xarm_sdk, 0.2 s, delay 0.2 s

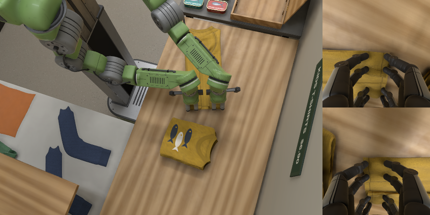R 460 -145 819, 0 0 -100, -34 94 0, 35, tips 19 -25 147, 18 25 147, -18 25 147, -18 -25 147. L 567 -107 818, 0 0 -100, 34 -94 0, 33, tips 18 25 147, 18 -25 147, -18 -25 146, -18 25 146. Base. Camera 657 -511 2052, -25 23 -94, 93 33 -17
right.set_servo_cartesian([460.1, -145.4, 818.9, -180.0, 0.2, -159.9])
right.set_gripper_position(233)
right.move_thumb(18.7, -25.4, 146.8)
right.move_index(18.4, 25.1, 146.7)
right.move_middle(-18.4, 25.1, 146.9)
right.move_ring(-18.4, -25.4, 146.9)
left.set_servo_cartesian([567.5, -107.5, 818.0, 179.9, 0.3, 20.0])
left.set_gripper_position(225)
left.move_thumb(18.4, 24.6, 146.6)
left.move_index(18.4, -24.8, 146.6)
left.move_middle(-18.4, -25.5, 146.5)
left.move_ring(-18.4, 25.0, 146.1)
base.move(0.0, 0.0, 0.0)

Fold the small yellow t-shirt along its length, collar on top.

right.set_servo_cartesian([460.2, -145.4, 815.4, -180.0, 0.1, -159.9])
right.set_gripper_position(214)
right.move_thumb(18.7, -23.1, 146.8)
right.move_index(18.4, 23.4, 146.6)
right.move_middle(-18.4, 24.1, 147.0)
right.move_ring(-18.4, -23.0, 146.5)
left.set_servo_cartesian([566.4, -107.0, 813.0, 180.0, 0.3, 20.0])
left.set_gripper_position(217)
left.move_thumb(18.4, 23.2, 146.5)
left.move_index(18.4, -23.3, 146.4)
left.move_middle(-18.4, -23.3, 146.3)
left.move_ring(-18.4, 23.7, 146.5)
base.move(0.1, -0.1, 0.0)
